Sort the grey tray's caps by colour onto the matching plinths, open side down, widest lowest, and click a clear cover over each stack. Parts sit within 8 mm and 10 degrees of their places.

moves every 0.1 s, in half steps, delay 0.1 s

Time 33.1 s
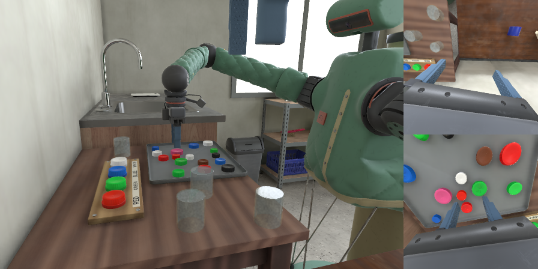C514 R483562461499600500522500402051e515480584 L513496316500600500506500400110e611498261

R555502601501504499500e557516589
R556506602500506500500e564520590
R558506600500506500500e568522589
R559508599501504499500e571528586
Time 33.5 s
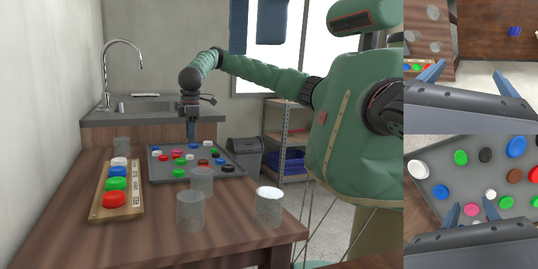C514 R495563481499600499518500402051e530483604 L513496316500600500506500400110e611498260

R556510599501504499500e576532582
R552512592e576534577
R547514583500504500500e573536568
R534518558e549530544
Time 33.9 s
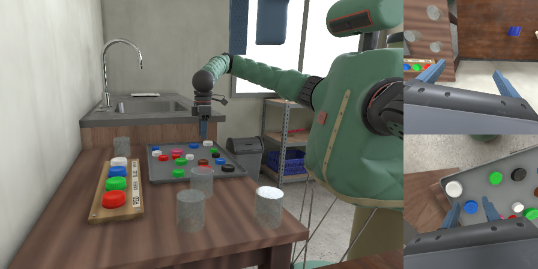C514 R505565499500600500516500401051e543488617 L513496316500600500506500400110e611498260

R520518534e525520523
R506510514
hold
hold
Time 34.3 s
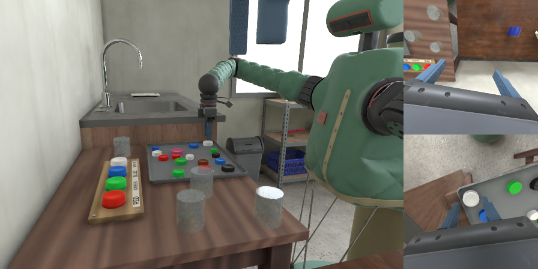C514 R509569507500600500515500401051e551493624 L513496315500600500506500400110e611498260

hold
R503510503
R503522503
R501522501
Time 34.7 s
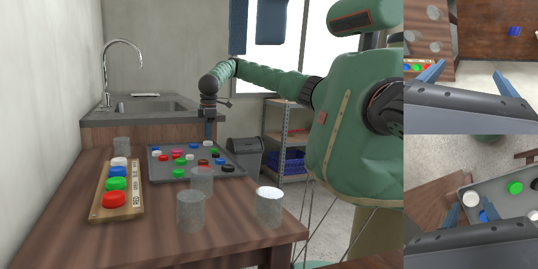C514 R510570507500600500515500401051e551493624 L513496315500600500506500400110e611498260

R501510501
R501502501
hold
R501498501500500500486
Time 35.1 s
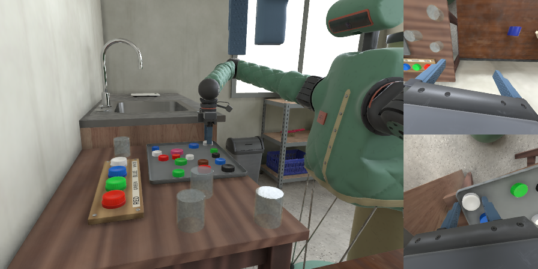C514 R510573507500600500515500401051e551495624 L513496315500600500506500400110e611498260

hold
hold
hold
hold
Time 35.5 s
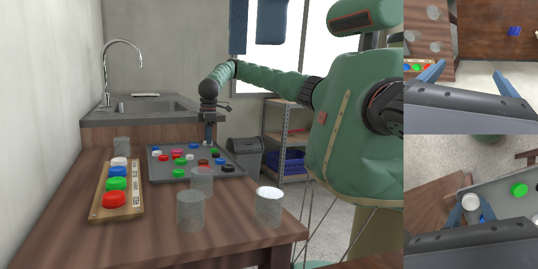C514 R509573507500600500515500401041e550495624 L513496315500600500506500400110e611498260

hold
R501498501500500500495
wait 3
R503482503
R500466500
R485462484500502500500
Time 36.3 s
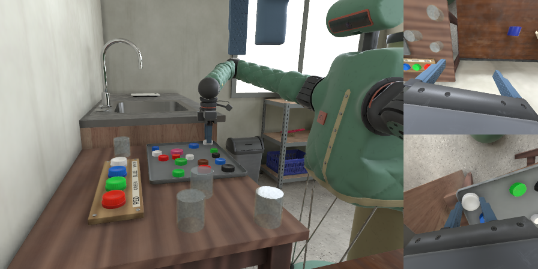C514 R510571507500600500515500401041e551494624 L512496315500600500506500400110e611498260

R466466466500504500500e455470460
R443470446500506500500e435462441
R430474431500508500500e421464426
R421480423499508501500e417474419
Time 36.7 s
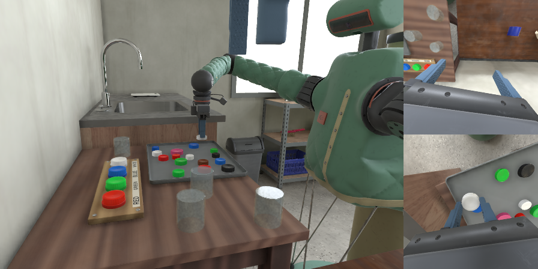C514 R501564499500600500511500401041e544488618 L513496315500600500506500400110e611498260

R422484425499508501500e422478419
R422486425499510501500e425480416
R421486423499510501500e428484413
R424490426499510501500e433492413
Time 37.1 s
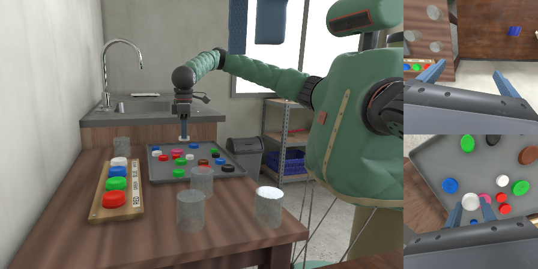C514 R484561482501600500505500400041e528482601 L512496315500600500506500400110e611498260

R421490423499510501500e434494409
R419492422499510501500e436498407
R421492423499510501500e440500405
R421494423499510501500
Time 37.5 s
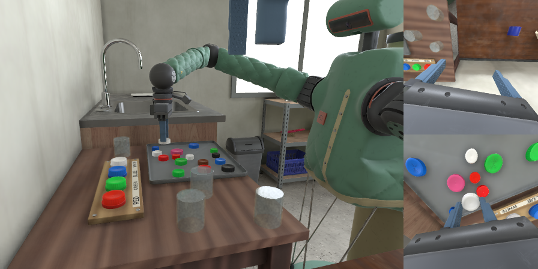C514 R467560466501600500498500400041e515480583 L512496315500600500506500400110e611498261

R421496423499510501500
R421498423499510501500
R422500425501510501500e452514398
R428504430500508503500e458514400
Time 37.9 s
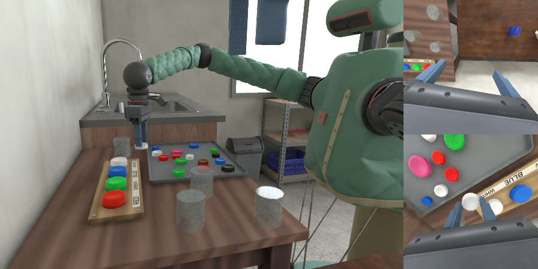C514 R450560449501600500490500400041e505481565 L512496315500600500506500400110e611498260

R437508438500506503500e464520411
R454514458499504501500e472524432
R475514477
R491508495
